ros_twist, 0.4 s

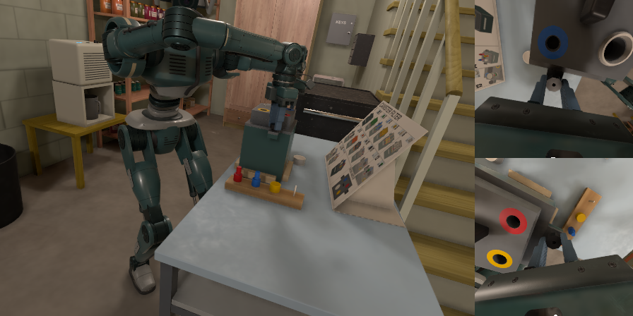R 473 85 205, 0 0 -100, 94 -35 0, 27. L 359 277 203, 0 0 -100, -85 -52 0, 27. Base. Camera 1000 -583 433, -65 65 -39, 66 74 13

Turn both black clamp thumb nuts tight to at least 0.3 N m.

right_twist: {linear: {x: -0.002, y: -0.003, z: -0.001}, angular: {x: 0.00, y: 0.00, z: -2.25}}
right_gripper: {position: 0.018}
left_twist: {linear: {x: -0.001, y: 0.001, z: -0.001}, angular: {x: 0.00, y: 0.00, z: -2.24}}
left_gripper: {position: 0.018}
cmd_vel: {linear: {x: 0.000, y: 0.000}, angular: {z: 0.000}}
